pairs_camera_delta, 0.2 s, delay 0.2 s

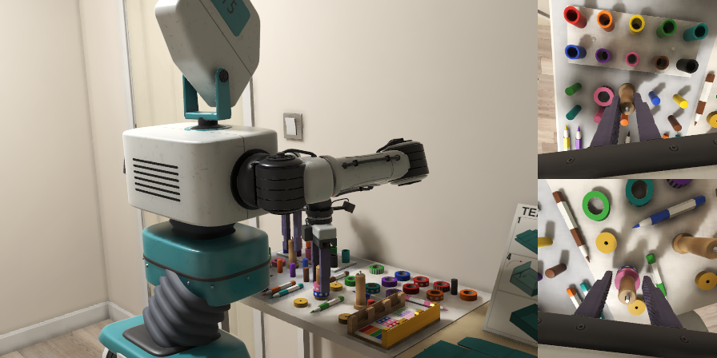R 135 271 1551, 4 98 20, 22 19 -96, 52. L 70 199 1779, 3 98 20, 84 8 -54, 23. Base. Camera 618, -4 -98 -20

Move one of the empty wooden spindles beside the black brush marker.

R: position x=+29 y=-29 z=-4 | L: position x=-4 y=-48 z=-15 grip=-6 | base forward=+0 left=+0 turn_left=+0.0
